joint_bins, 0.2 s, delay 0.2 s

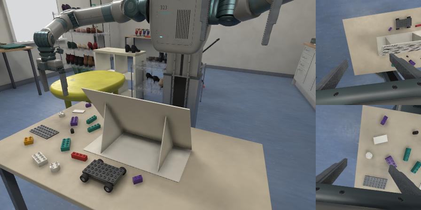R joints 13 83 -31 114 76 -77 29, 416 -536 890, -1 0 -100, 1 100 0, 128. L joints 114 50 -95 107 109 -99 58, 551 284 1216, 0 0 -100, 0 -100 0, 128. Torso joints 781. Base. Camera 1050 301 1249, -84 -34 -42, -39 92 3

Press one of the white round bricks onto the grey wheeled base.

128 128 128 128 128 128 128 255 128 128 128 128 128 128 128 255 128 128 128 128
